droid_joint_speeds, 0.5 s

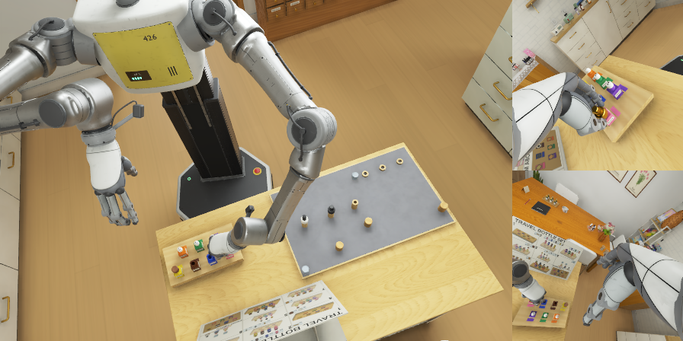R joints 99 42 -65 104 -109 94 -98, 562 11 548, 0 0 -100, 100 0 0, 104, tips 9 -10 133, 25 112 135, 7 113 135, -11 113 131. L joints 63 46 -107 76 -34 28 84, 555 133 86, -1 1 -100, 4 100 1, 21, tips 15 -30 134, 26 -70 136, 6 -66 135, -11 -46 60. Torso joints 877. Base. Camera 951 365 1253, -51 -9 -86, 5 99 -13

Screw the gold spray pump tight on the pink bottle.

[0.00, -0.01, 0.00, -0.01, 0.00, 0.00, 0.00, 0.00, 0.000, 0.000, 0.000, 0.000, 0.000, 0.000, 0.000, 0.000, 0.000, 0.000, 0.000, 0.000, 0.32, -0.08, -0.69, 0.80, 0.86, -2.09, 1.18, 0.73, -0.001, 0.004, 0.000, 0.000, -0.004, 0.000, 0.000, -0.010, 0.000, 0.000, 0.003, 0.011, 0.002, 0.000, 0.000, -0.002]
